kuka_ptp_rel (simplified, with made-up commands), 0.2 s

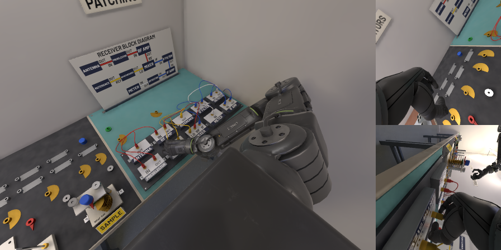R joints 42 74 -99 132 -48 -36 40, 384 -189 894, 81 -11 -57, 18 98 7, 12, tips 15 22 91, 14 57 92, 5 36 62, -9 34 55, -18 33 50. L joints 74 74 -74 123 57 -67 35, 497 290 1054, 5 16 -99, -97 26 -1, 12, tips 14 -22 90, 14 -57 92, 5 -36 62, -8 -34 55, -18 -33 49. Torso joints 781. Base. Head -42 53. Camera 106 -49 1443, 45 -40 -80, -67 -74 0

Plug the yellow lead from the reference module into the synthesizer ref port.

R: PTP_REL {A1 0.01, A2 0.93, A3 -0.16, A4 1.73, A5 0.57, A6 -0.58, A7 -0.99}
R: GRIP(11.8)
L: PTP_REL {A1 0.00, A2 0.10, A3 0.01, A4 0.13, A5 -0.01, A6 0.00, A7 0.04}
L: GRIP(12.6)
